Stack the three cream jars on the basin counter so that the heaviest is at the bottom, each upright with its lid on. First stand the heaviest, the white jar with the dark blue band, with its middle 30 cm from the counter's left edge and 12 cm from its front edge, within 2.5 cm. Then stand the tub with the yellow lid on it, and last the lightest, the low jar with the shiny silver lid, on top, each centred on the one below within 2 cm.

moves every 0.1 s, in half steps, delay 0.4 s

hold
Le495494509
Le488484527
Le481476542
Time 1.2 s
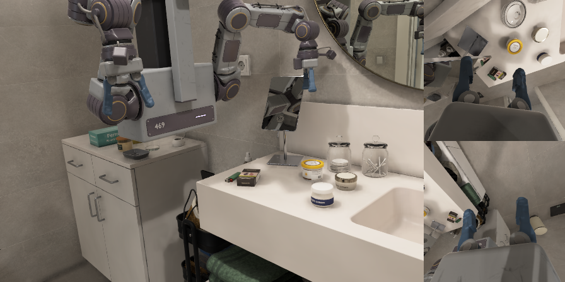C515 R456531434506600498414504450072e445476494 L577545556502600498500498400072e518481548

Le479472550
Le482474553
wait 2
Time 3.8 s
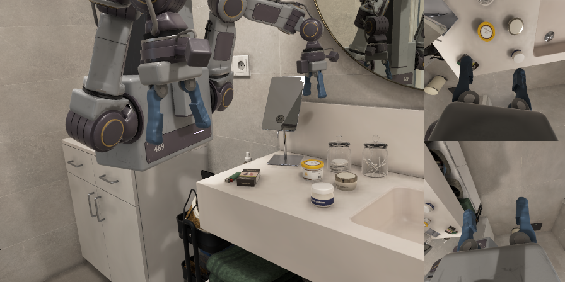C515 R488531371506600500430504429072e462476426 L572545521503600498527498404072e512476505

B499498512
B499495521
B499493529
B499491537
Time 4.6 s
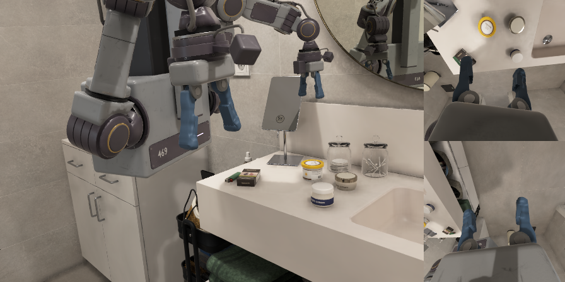C515 R499531364506600500437504422072e467476417 L568545522503600499535498406072e510476500

B498484568
B498483572
B498482575
B497482578
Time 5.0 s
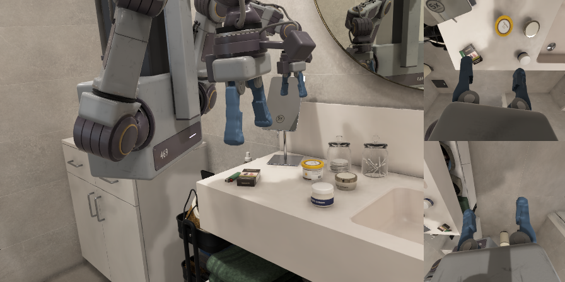C515 R512532367506600501449504414072e473476414 L557545533503600499549498413072e502476503

B497481581
B498481582
B498481582
B498481582
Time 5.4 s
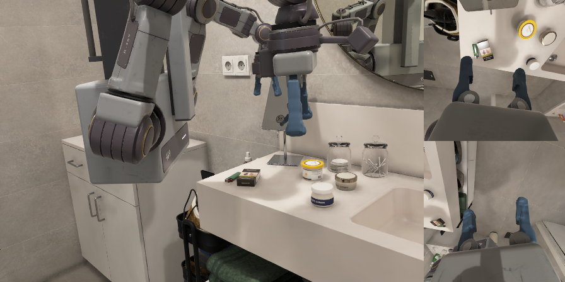C515 R530531374505600502469504405072e482476412 L538545546503600500567498425072e491476505

B497481581
B497481579
B498482576
B498483573
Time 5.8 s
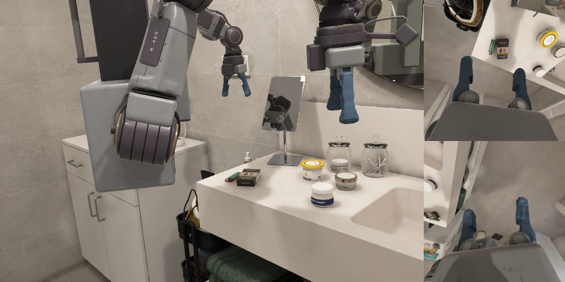C515 R548531387504600504494504400072e492476412 L514545556503600500583498444072e478476505

B498484569
B498485564
B498487558
B498488551
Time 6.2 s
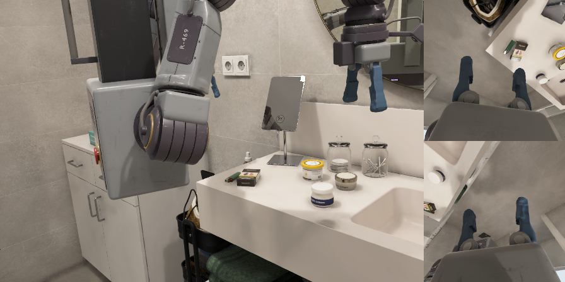C515 R562531404503600505518504402072e502476414 L488545559503600501594498466072e466476501

B498489545
B498491538
B499493531
B499495523
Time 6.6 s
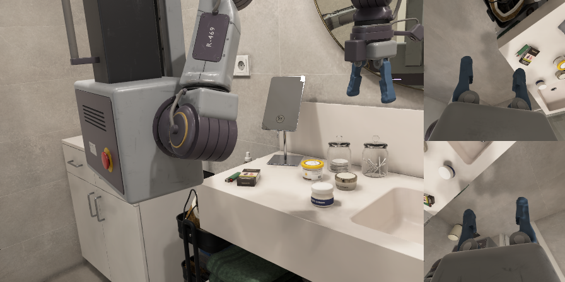C515 R570531420502600505537504407072e509476418 L467545557503600502599498485072e457476496

B500497515
hold
hold
hold
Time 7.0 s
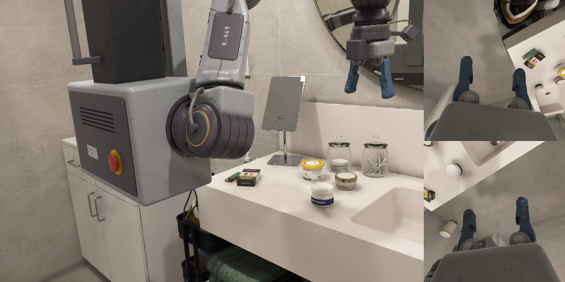C515 R574532430502600505548504412072e513476421 L455545554502600502600498497072e452476492

hold
hold
R499504504502516501500 L508504499500486497500
R496510507504536501500 L517508496498470493500
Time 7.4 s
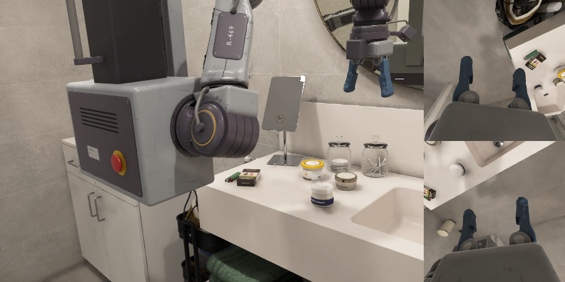C515 R574531432502600506550504413072e514476422 L452545554502600502600498500072e451476491

R495516512506566502500 L532514493496446486500
R493524518507592504500 L543520489495424481500
R492530522511614506500 L557526485491408477500
R490536528512626507500 L568532484488398474500
R487540531514630509500 L575534482482392472500
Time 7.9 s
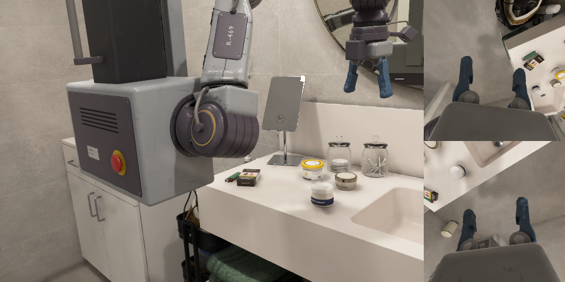C515 R574532433502600506544505410072e514476422 L453545553503600502600497505072e451476491

R489542532514634511500 L581536481479390472500e494500513
R488542534515634513500 L582538480473390473500e502502517
R489542532517634514500 L583538478469392472500e505504519
R486544533517634517500 L583538478466394472500
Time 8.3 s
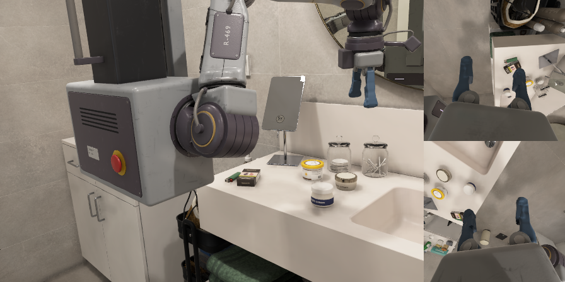C515 R573536436504599510489510401072e511476422 L461549551514599502586487549072e447475492

R486544533519634518500 L582538480462394471500
R488544534520634519500 L582536480458396473500
R488544534519634521500 L582538480455396473500
R488544534521632522500 L582538480451398472500
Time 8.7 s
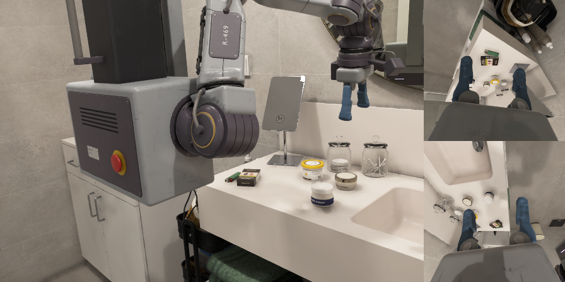C515 R571543442506599515425514436072e508475422 L474555548527596501540487591072e447475494

R486542533521632525500 L582536480448400472500
R486542533522632526500 L582536480445402472500
R488542534524632528500 L582536480442404473500
R488544534525630529500e514502502 L582536480438406472500
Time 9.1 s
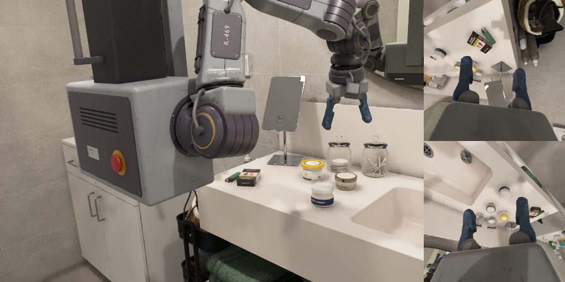C515 R569551447509598520400508505072e508475421 L487561545541591501483507598072e446476499

R488544534527630530500e517504504 L582536480435408472500
R486544533527630533500e520504504 L582536480429410473500
R488542534529630534500e523504504 L582538480426414473500
R488542534529628537500e525506505 L582538480424416473500
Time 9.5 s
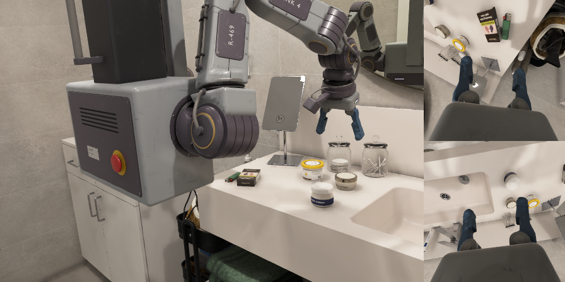C515 R567558452511596524429491570072e509475420 L500567542553585501439538569072e448478505

R488542534529628537500e526508506 L581536481424418473500e520552563
R487544531529628540500e530510507 L582536480420422475500e521556562
R487544531531628541500 L581536481416424472500e523562560
R489544532532626542500 L581536481414426473500
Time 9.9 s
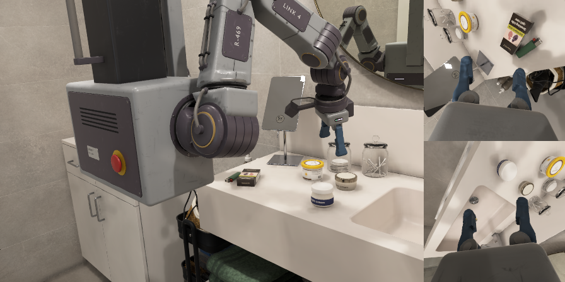C515 R565565458514595529495471596072e513476421 L513573538565576500425564514072e451483514

R490546531532624542500 L581536481411430473500
R493546530533624545500 L581538481410434474500
R493546530533620545500 L579538483408438476500
R495546527531608541500 L575540484417446478500
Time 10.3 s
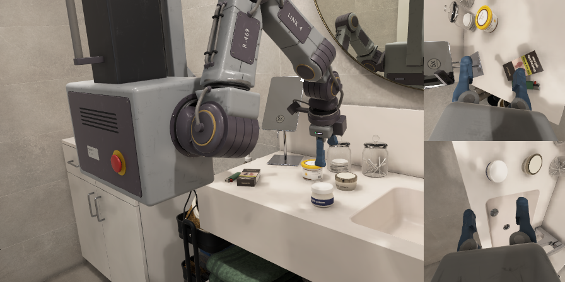C515 R563572463516593534563464569072e517477422 L527579535575566499441566454072e455492523

R497546526527594536500 L571540486426456480500
R499542523521572528500 L564540488443466484500
R500538518516550521500 L556536492459476490500
R501532514510530513500 L546532494477486494500
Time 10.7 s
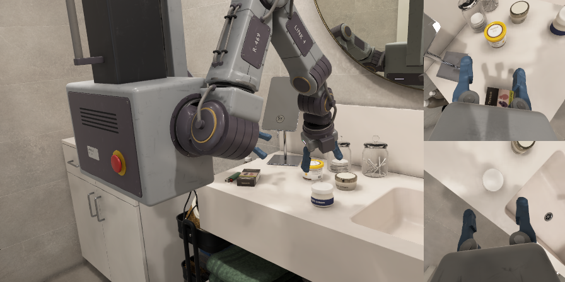C515 R562579468519591538597478506072e524480424 L540585532584555499474538411072e460504531

R501526511 L537528497
R501520508 L527524499
R501514506 L518516500498500499500
L511510499
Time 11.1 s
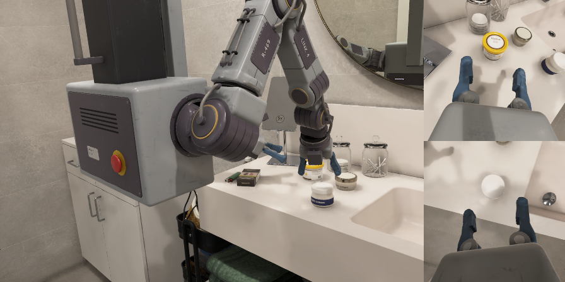C515 R562586472521589541592497461072e530484428 L550591530588547500497505400072e465517535

hold
hold
hold
hold
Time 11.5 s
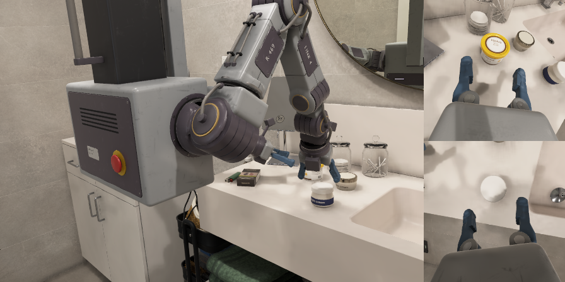C515 R562590473521589542589500455072e532487430 L556595529589546500499500400072e468523535

R505518509
R510536519e514530533
R514558530500498497500
R514568533
R514564530
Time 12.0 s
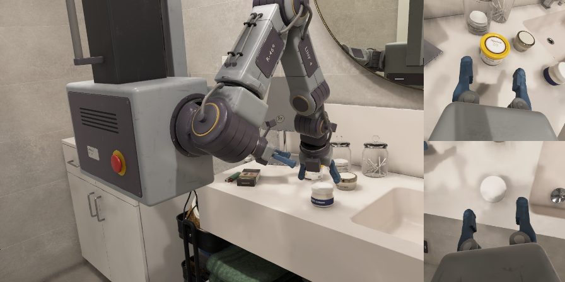C515 R562590474521589542589500455072e533487430 L556595529589545499499500400072e469523534

R511552525500500500481
R507534516
hold
R502508504
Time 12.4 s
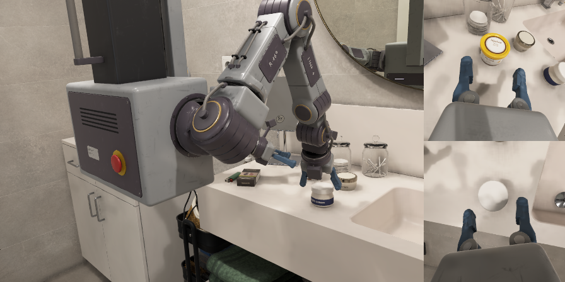C515 R564598477521588542590500456072e536493436 L556595529589545499499500400072e469523534

hold
hold
hold
R500502500500500500495
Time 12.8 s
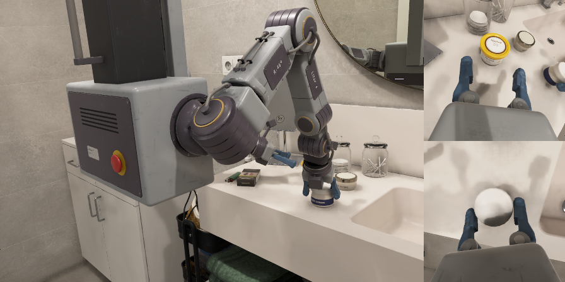C515 R565604481521588542590500456060e539499440 L556595529589545499499500400072e469523534

hold
hold
R496488507500496500500
R490474515500492500500
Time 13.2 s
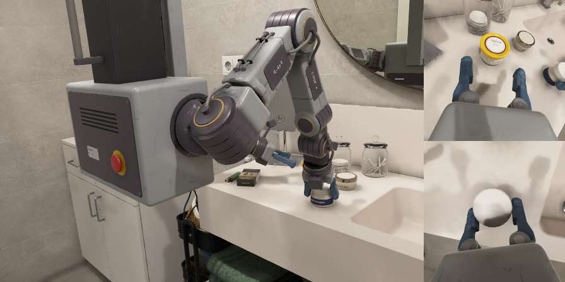C515 R565604481521588542590500456057e539499440 L556595529589545499499500400072e469523534

R477460538500484500500
R461456559500478500500
R446466580500474500500e477492512
R440482591500474500500e490506515
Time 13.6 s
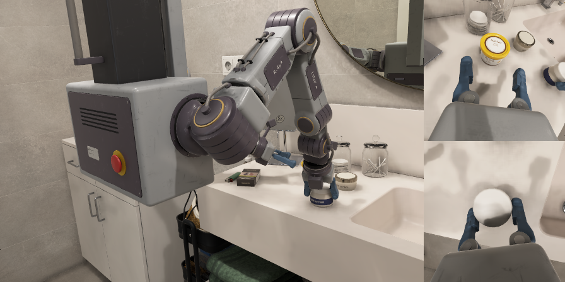C515 R565604481521588542590500456056e539499440 L556595529589545499499500400072e469523534

R443500585500476500500e506522518
R451514571502480501500e514532517
R466522550e521536515
R478528533e517534514
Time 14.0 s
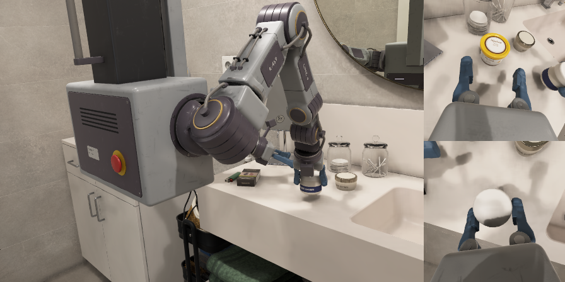C515 R559598491516589544594499467056e535496441 L556595529589545499499500400072e469523534

R490522518
hold
hold
hold
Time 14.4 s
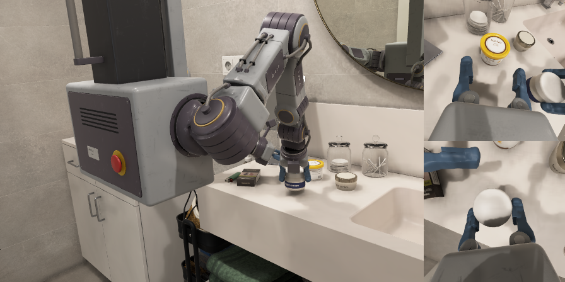C515 R552600502511589545597500477056e536500443 L556595529589545499499500400072e469523534

hold
R499506502
R499510502
R499512502
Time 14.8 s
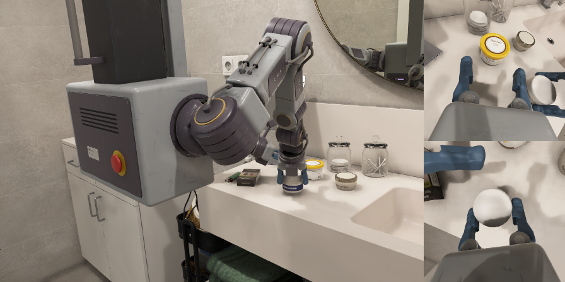C515 R551603503511588546597500477056e537503445 L556595529589545499499500400072e469523534

R500510500500500500516
hold
hold
R500502500
hold
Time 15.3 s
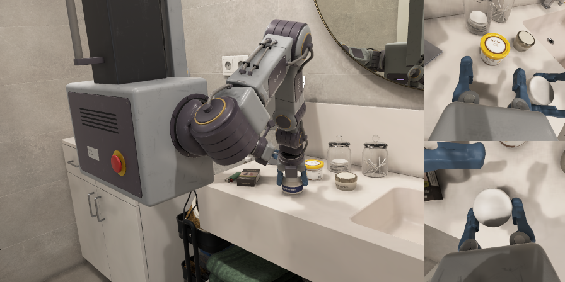C515 R551604503511588546597500477056e538504445 L556595529589545499499500400072e469523534

hold
hold
hold
R499484492 L513510500
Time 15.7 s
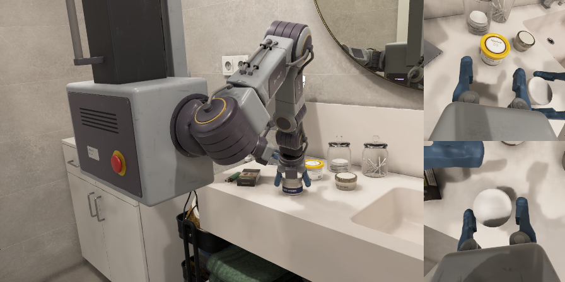C515 R551605503511588545597500477072e538505445 L556595529589545499499500400072e469523534

R498468483 L526522500
R503450474501502498500 L547538500
R516442469501504498500 L560548500
R549452476501510498500 L565548500
R584470484504518498500 L564542498
R611486491507524498500 L552532499
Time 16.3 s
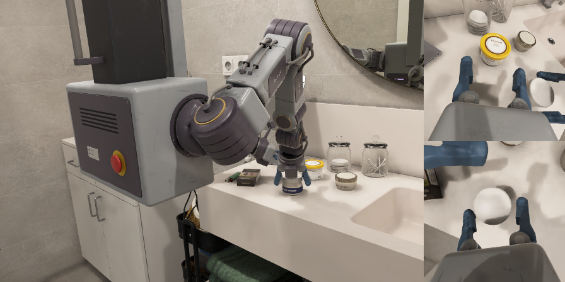C515 R550603502511588546597500477072e538503444 L558596530589545499499500400072e470525534

R623494496507526498500 L543522499500500500485
R625496497507526498500 L528514500
R619498497505524497500 L517508501
R599498496505520497500
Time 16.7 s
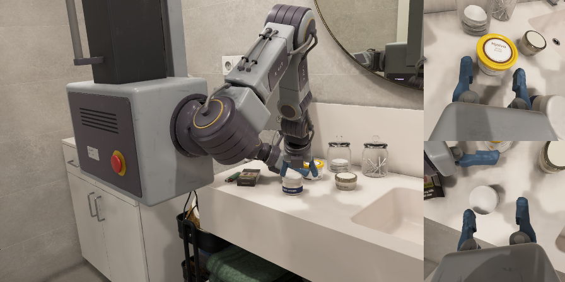C515 R556595498514588546596499473072e538497438 L567604530589545499499500400072e476535530

R574500499504516498500 L503502500
R545500499
L501502498500500500493
R508500499501502498500 L500502500500500500504
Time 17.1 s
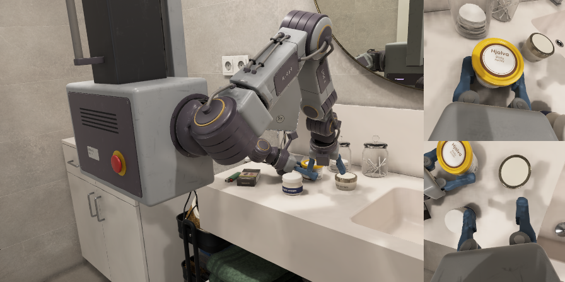C515 R576594498521586547591500459072e545502435 L573607530589546499499500400063e479541526

hold
hold
hold
hold
